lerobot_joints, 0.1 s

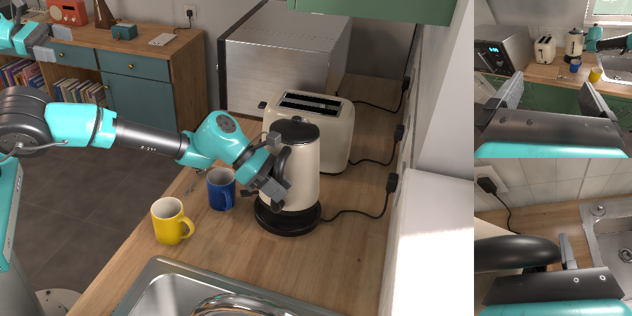R joints 10 43 73 -92 38 -95, 850 -524 184, 59 -57 -56, -64 -76 11, 24. L joints -45 -7 129 61 -26 99, 416 45 370, 88 -44 -16, -46 -86 -20, 94. Camera 552 -1151 787, 24 77 -60, 95 -31 -1
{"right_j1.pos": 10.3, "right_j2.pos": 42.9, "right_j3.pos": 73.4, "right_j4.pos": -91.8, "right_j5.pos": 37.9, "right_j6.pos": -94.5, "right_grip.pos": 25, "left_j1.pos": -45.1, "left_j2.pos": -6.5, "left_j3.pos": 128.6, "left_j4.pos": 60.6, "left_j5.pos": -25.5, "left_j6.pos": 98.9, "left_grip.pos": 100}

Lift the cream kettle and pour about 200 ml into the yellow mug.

{"right_j1.pos": 10.0, "right_j2.pos": 41.7, "right_j3.pos": 72.8, "right_j4.pos": -89.3, "right_j5.pos": 36.3, "right_j6.pos": -94.7, "right_grip.pos": 0, "left_j1.pos": -45.1, "left_j2.pos": -6.6, "left_j3.pos": 128.7, "left_j4.pos": 60.6, "left_j5.pos": -25.5, "left_j6.pos": 98.9, "left_grip.pos": 100}
